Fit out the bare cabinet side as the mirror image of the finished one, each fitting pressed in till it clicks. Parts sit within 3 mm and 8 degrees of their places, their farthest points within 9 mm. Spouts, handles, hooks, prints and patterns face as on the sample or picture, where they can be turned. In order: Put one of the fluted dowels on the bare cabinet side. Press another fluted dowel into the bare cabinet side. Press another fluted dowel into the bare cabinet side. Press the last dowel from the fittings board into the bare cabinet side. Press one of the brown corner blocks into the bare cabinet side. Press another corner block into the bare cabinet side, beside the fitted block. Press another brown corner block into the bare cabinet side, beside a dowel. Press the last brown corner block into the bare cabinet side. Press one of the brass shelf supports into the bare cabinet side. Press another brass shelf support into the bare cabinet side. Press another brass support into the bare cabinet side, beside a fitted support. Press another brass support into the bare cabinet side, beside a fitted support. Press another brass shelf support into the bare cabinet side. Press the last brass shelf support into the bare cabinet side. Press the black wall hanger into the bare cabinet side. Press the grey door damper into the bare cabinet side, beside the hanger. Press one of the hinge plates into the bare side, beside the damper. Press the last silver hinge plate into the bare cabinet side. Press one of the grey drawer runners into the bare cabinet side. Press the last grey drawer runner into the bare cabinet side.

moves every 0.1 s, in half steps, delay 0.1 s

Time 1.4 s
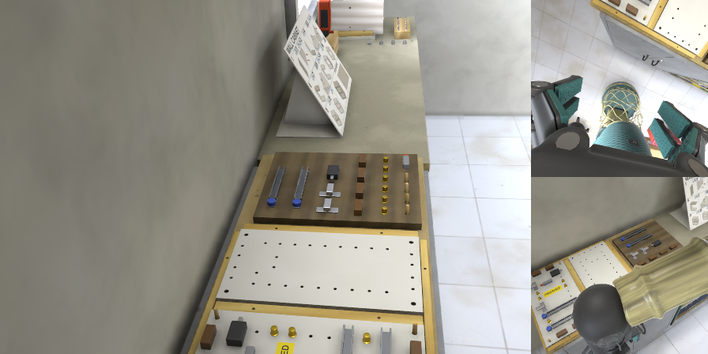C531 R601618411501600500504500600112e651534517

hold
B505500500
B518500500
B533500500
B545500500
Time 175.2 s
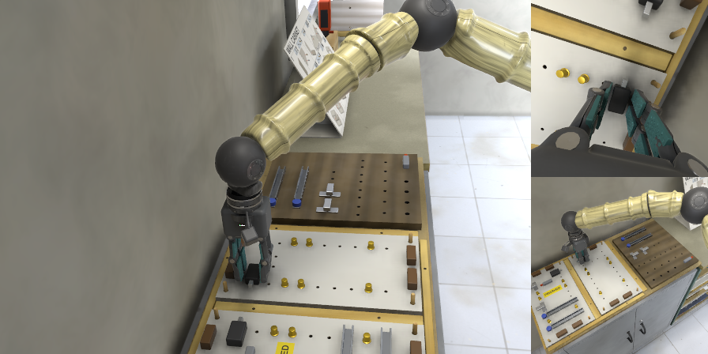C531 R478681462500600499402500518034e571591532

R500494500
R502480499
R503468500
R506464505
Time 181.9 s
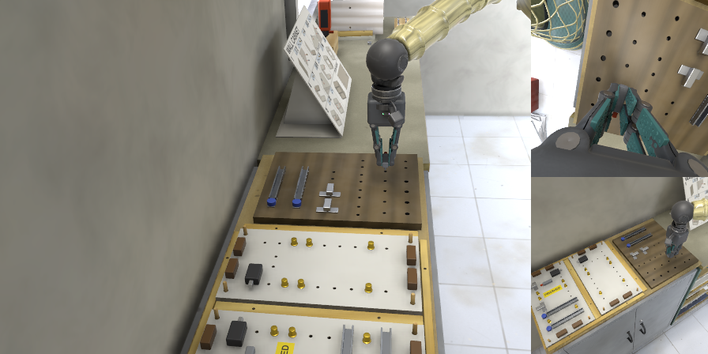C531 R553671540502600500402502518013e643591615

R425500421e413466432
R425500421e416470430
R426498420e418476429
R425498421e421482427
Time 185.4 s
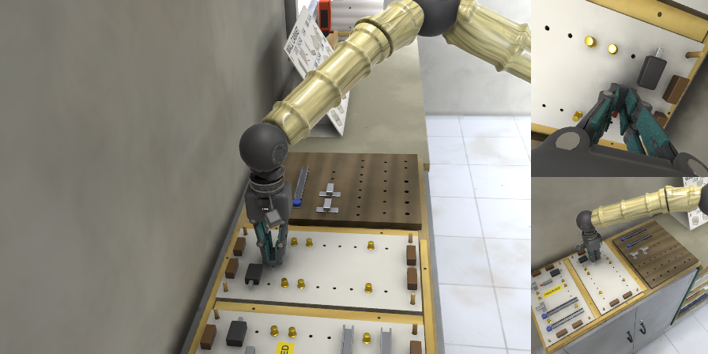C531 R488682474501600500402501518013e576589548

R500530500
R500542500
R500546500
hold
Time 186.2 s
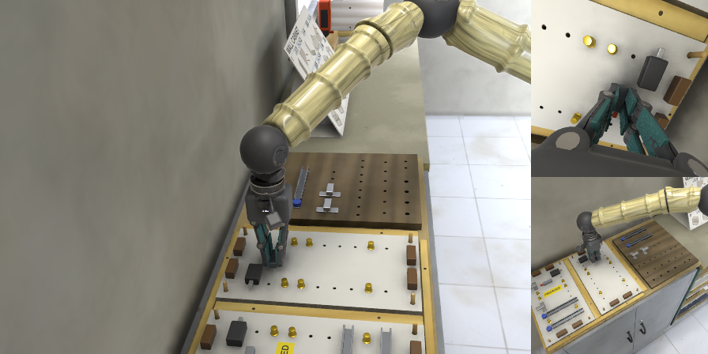C531 R488682474501600500402501518013e576590548

R500494500
hold
hold
R500494500500500500510
R501494502500500500508
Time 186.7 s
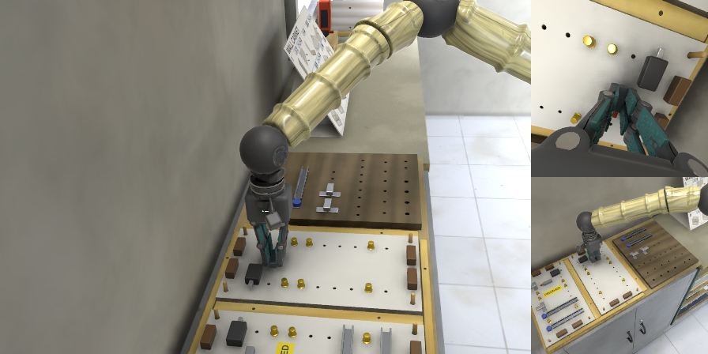C531 R488682474501600500402501518013e576589548

hold
R500500500
R499494498
R502480499
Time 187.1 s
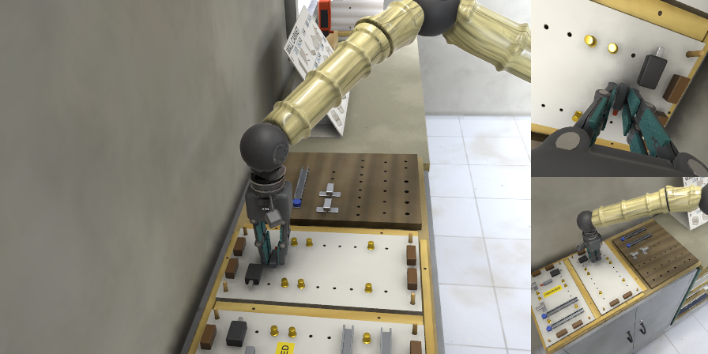C531 R488681474501600500402501518022e576589548

R504468502e508492507
R506464505
R513470518500500500507
R525476534
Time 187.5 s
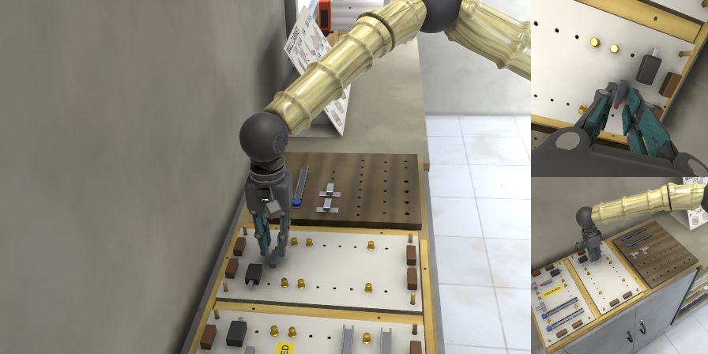C531 R489676475501600500402501518022e578587549

R539482553
R548492569e542488571
R554498577e548494579
R555500578e551494576
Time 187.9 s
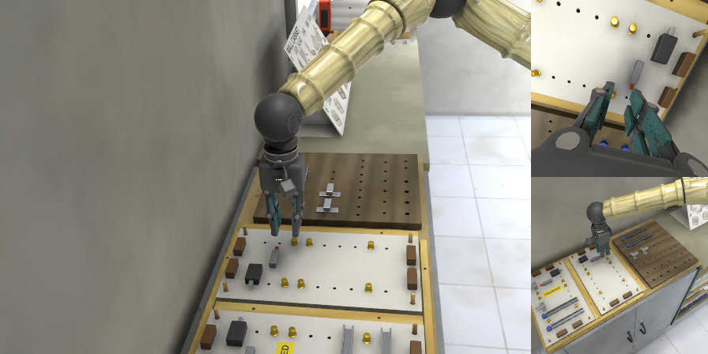C531 R497672485500600500402500518029e586583560

R554500577e553494572
R554500577e555498571
R552504574500502497500e551502566
R546508563e546504556
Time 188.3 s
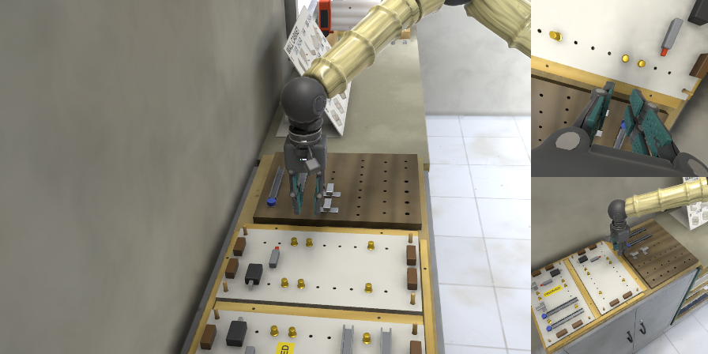C531 R509672503500600500402500518029e598582577

R536510548e536506543
R525512534e525508531
R515512521
R507514510
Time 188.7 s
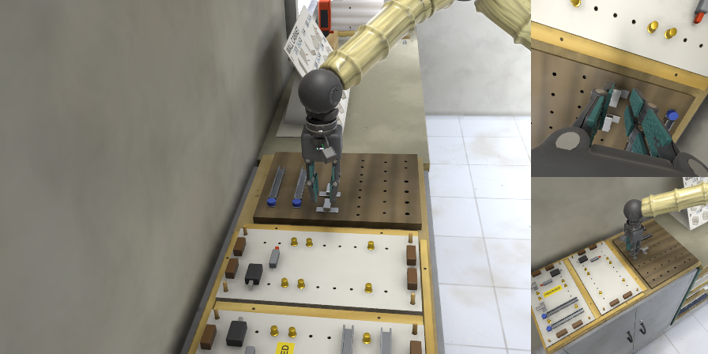C531 R517674514501600499402501519029e607583587

R502510503
hold
hold
hold
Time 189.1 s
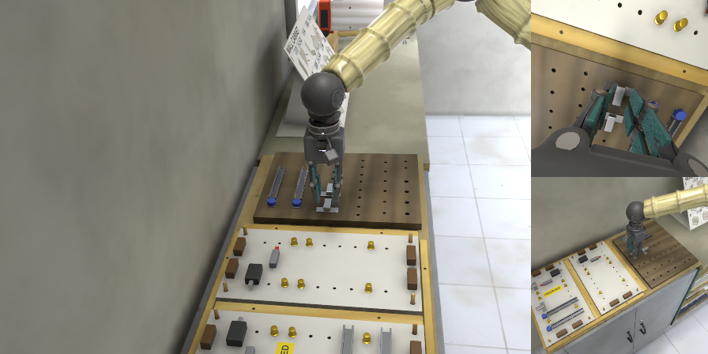C531 R518676516501600500402501519029e607584588

R500508500500502500500
R501518502
R503522500500502500500
R502520499
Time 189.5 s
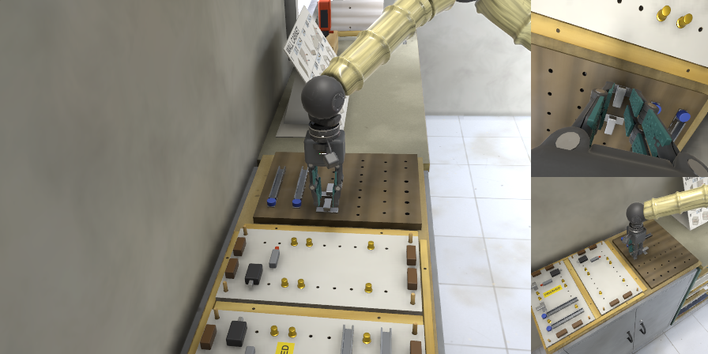C531 R519679516501600500402501520029e607584589

R500514497
R499510498
hold
hold
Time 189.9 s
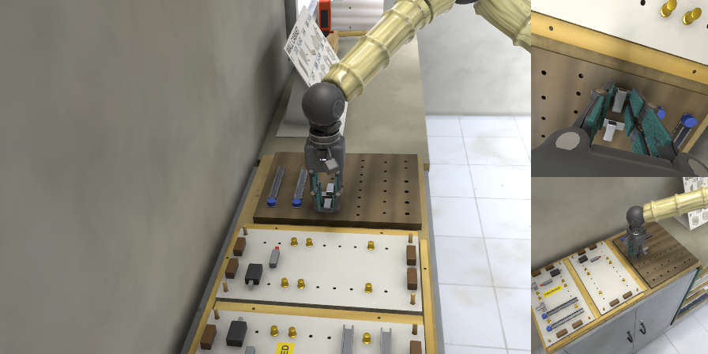C531 R518682516501600499402501520029e606585588

R502500499500500500471
hold
hold
hold
hold
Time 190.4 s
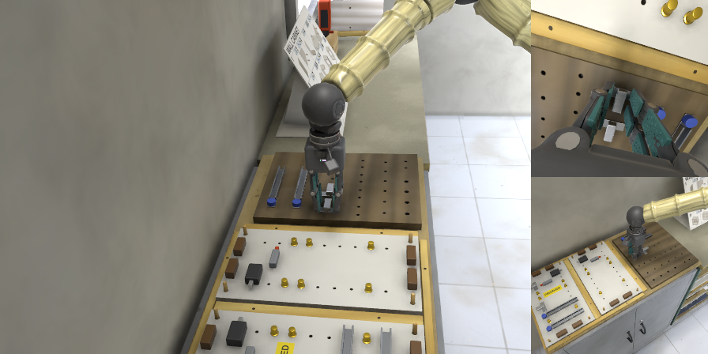C531 R519682516501600499402501520029e606585588

hold
hold
hold
R500496500
R500482500
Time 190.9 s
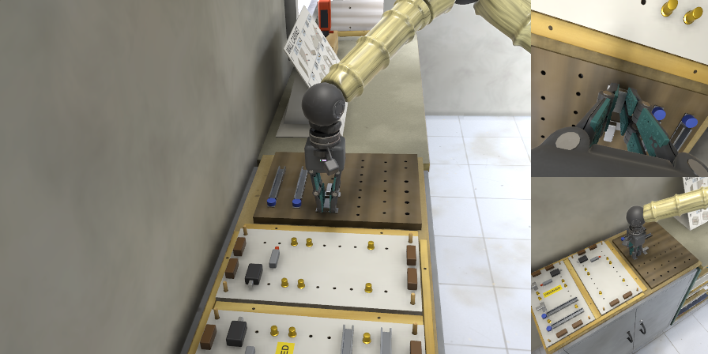C531 R519682516501600499402501520014e606585588

R500468497e507494502
R498458494e506490498
R490458490e500486490
R475466479e485488476
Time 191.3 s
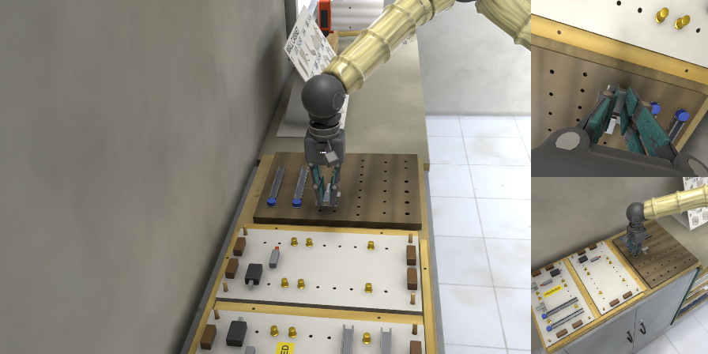C531 R518676515501600499402501520014e607584588

R458478464e467494462
R443488450500498500500e452498446
R432494441e444500434
R429500438501498502500e439508431
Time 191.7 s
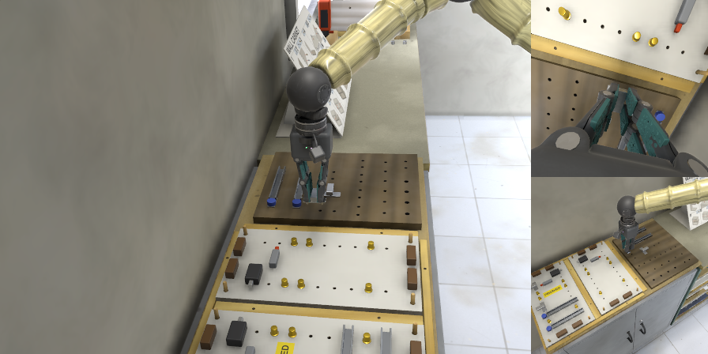C531 R510671508502600499402502520014e600582580

R429504438
R437510445500498503500
R447516452
R462520466
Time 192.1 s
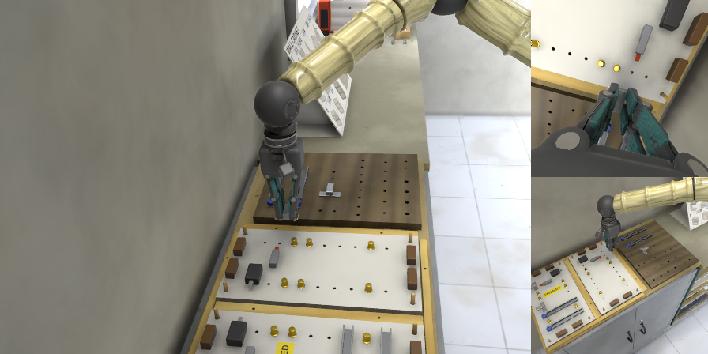C531 R494672496502600500402502518014e588584565

R473524477
R484524489
R494522495e490516497
R499512498
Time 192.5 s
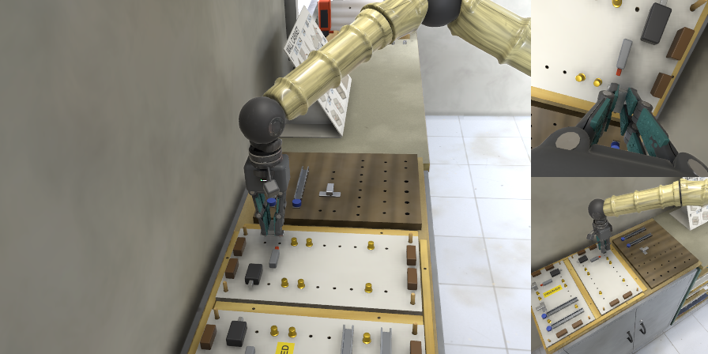C531 R488677490501600500402501518014e582588558

hold
hold
R500498497
hold
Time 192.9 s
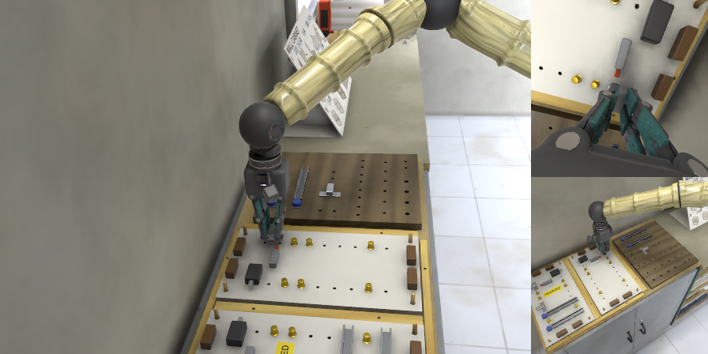C531 R488678490501600500402501518014e581589559

hold
R500502500
R500506503
R498508501
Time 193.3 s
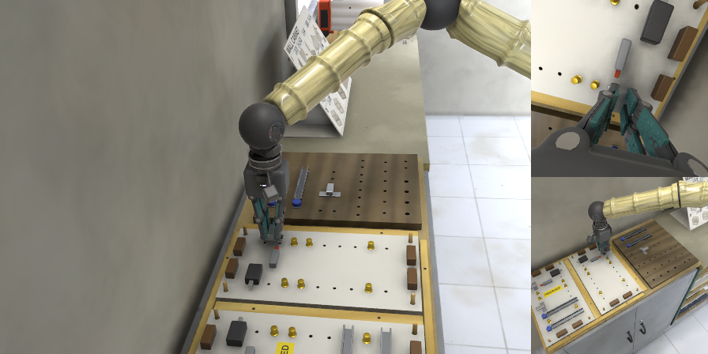C531 R488679490501600500402501518014e581589558

R500508500
R502508499
R502510499
R502516499
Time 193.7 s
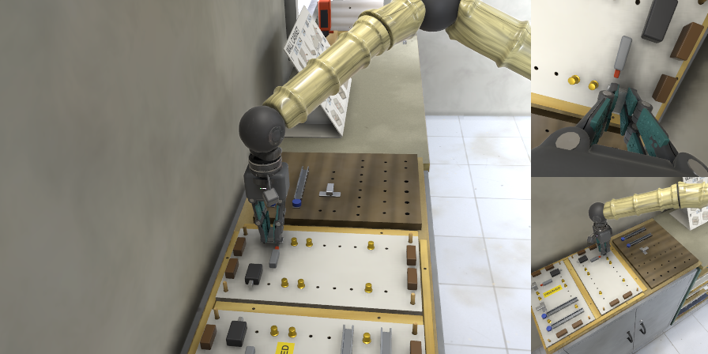C531 R488681490501600500402501518014e581590558

R499524498
R499530498
R499542498
R500546500
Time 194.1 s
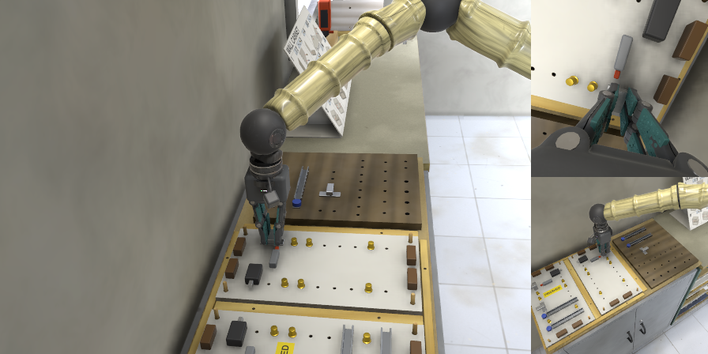C531 R488682490500600499402500518014e580590558

hold
R500530500e492516503
R499512498e497508502
R499502498e500502500
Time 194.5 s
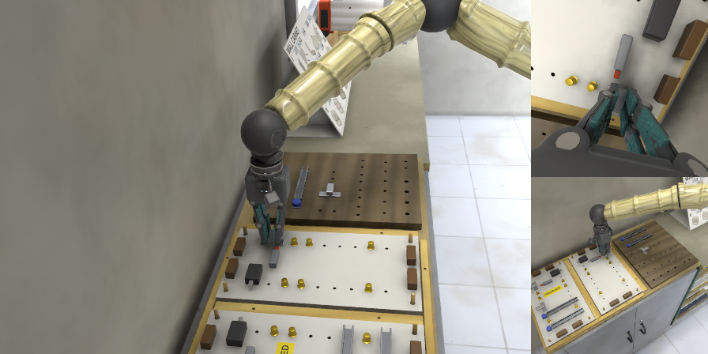C531 R488682490500600499402500518014e580591559

R500494497
R500492497
hold
hold
R500492497499498498510
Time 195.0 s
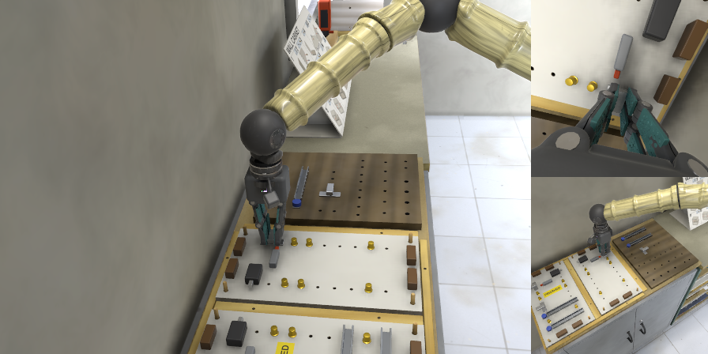C531 R488682490500600500402500518014e581590559

R500492497499498498508
hold
hold
R500494500
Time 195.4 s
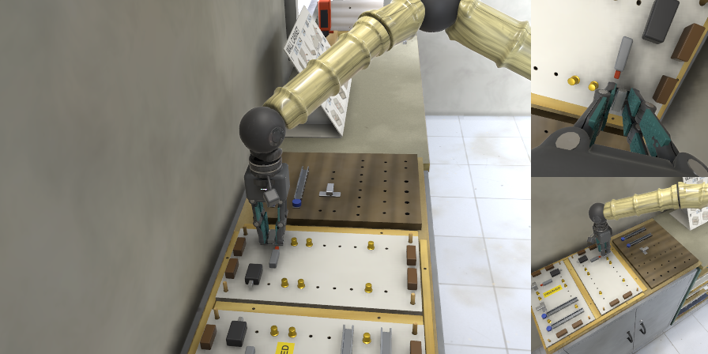C531 R488681490501600499402501517023e581590559

R500482500
R503470500
R506464505
R514468519502502499506
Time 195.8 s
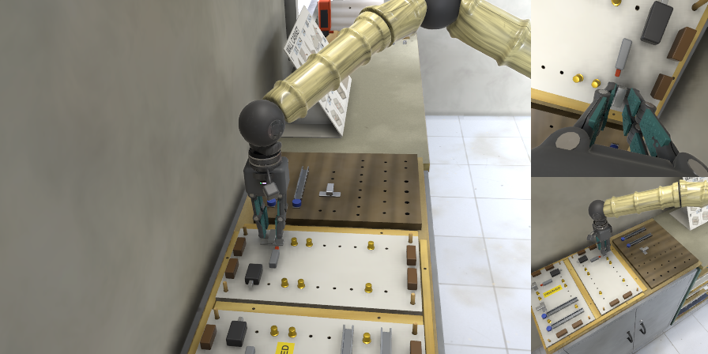C531 R488677490501600499402501517023e582589559

R529476536
R544486552500500500500e540490558
R554492567e550494575
R561498577e557494577
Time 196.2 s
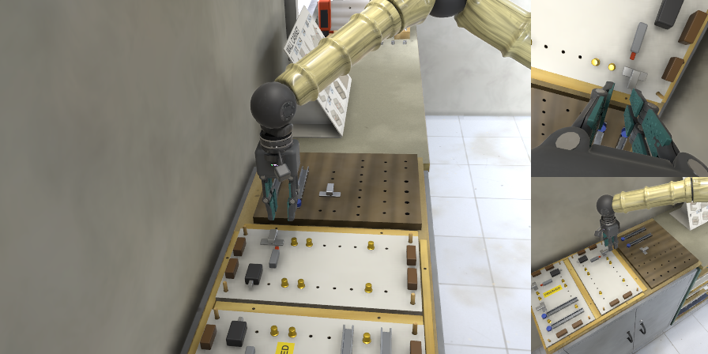C531 R495672499501600500402501518029e588585566

R561498577e560494575
R563500575e562498574
R563500575e564502570
R559504573502502499500e560506565
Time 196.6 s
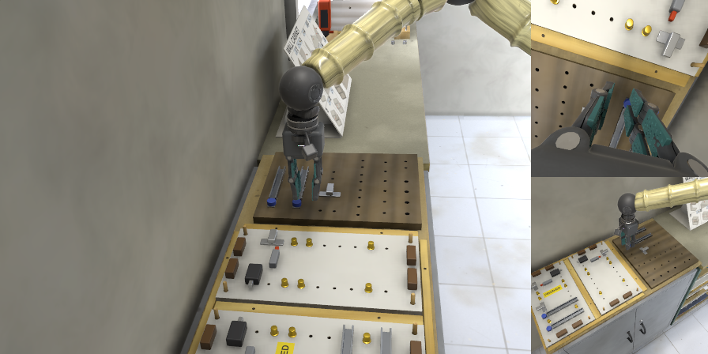C531 R509672516500600499402501518029e601584583

R552508564e554510557
R540510548
R529514533
R517512520
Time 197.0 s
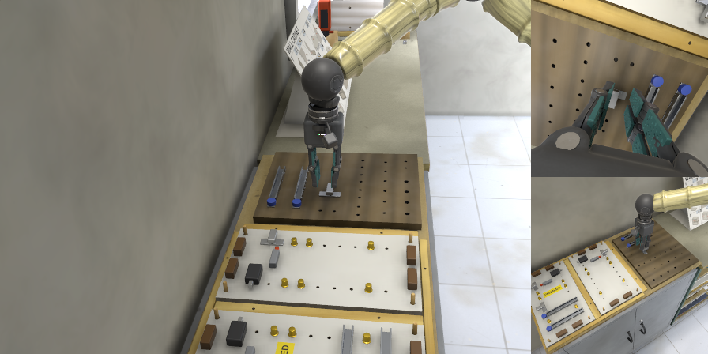C531 R519674529500600499402501519029e613586595

R510512510
R504508505
hold
hold
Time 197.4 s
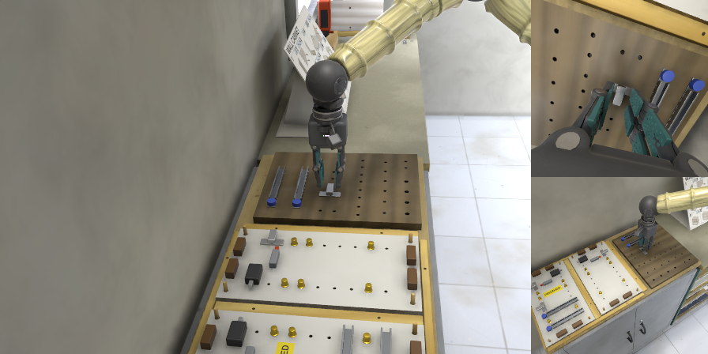C531 R521676531501600500402501519029e616587598

R500500497
hold
hold
R500508500500502500500
R502518499
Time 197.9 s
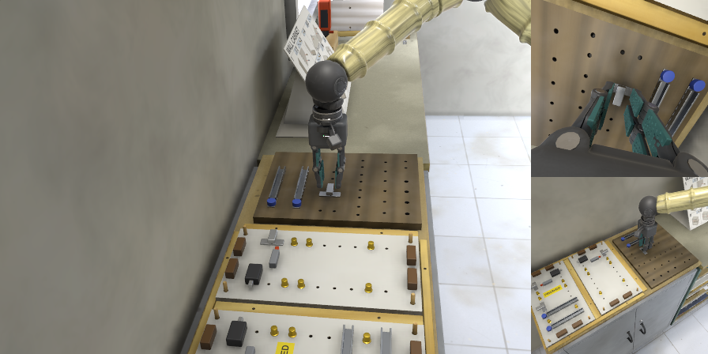C531 R521676531501600500402501519029e616587598

R502522499
R500520500
R500514500
R502510499
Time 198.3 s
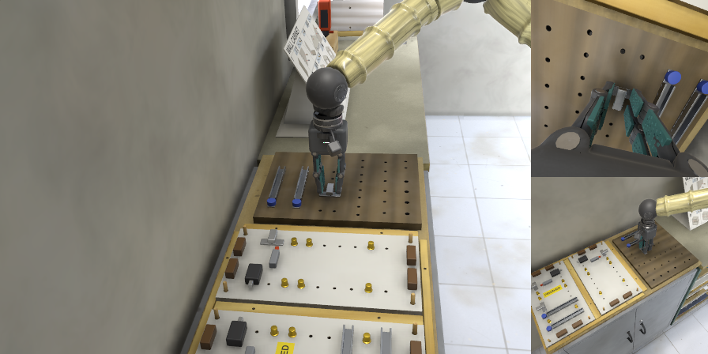C531 R521680531501600500402501520029e615588598

hold
hold
R500500500500500500471
hold
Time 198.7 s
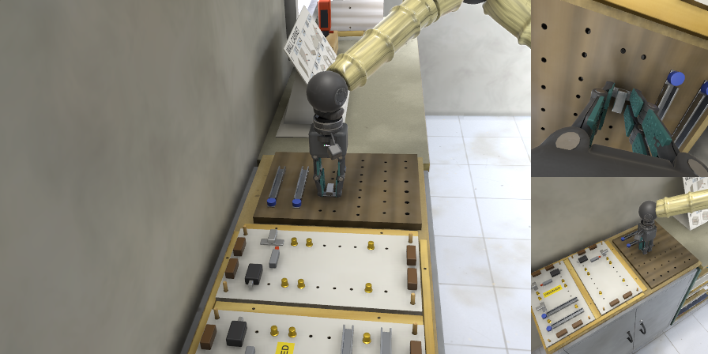C531 R522682531501600500402501520029e615588598

hold
hold
R500496497
R500482497e502500503
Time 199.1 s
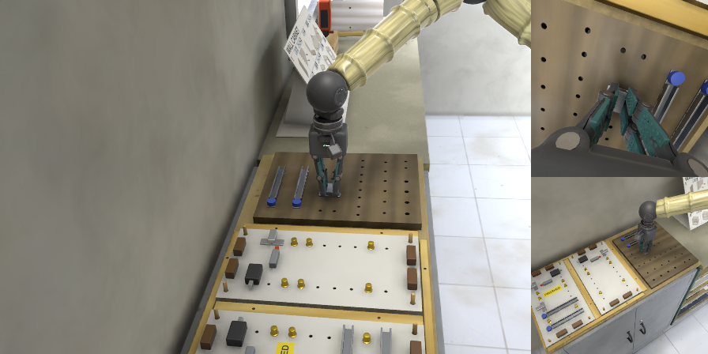C531 R522682531501600500402501520014e615588598

R500468497
R500460493
R500456483
R498464460
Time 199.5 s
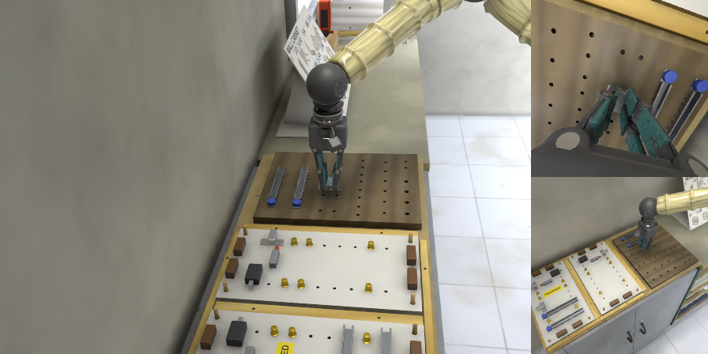C531 R521676531501600499402501520014e616587598

R495476436e475482466
R495488412e461482454
R493496396e454478442
R493500389500498500500e450480435
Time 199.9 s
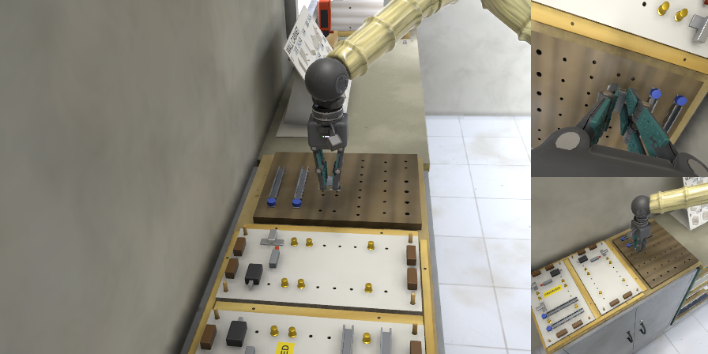C531 R521671518501600500402501520014e611582591

R495504389e451484434
R495510402498498501500e456488440
R497516418e462496448
R498520440
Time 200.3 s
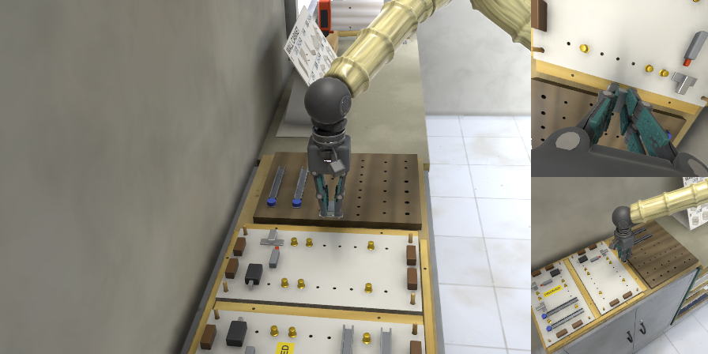C531 R519672495501600500402501519014e599578576

R498524460
R498524477
R500520490
R500510497
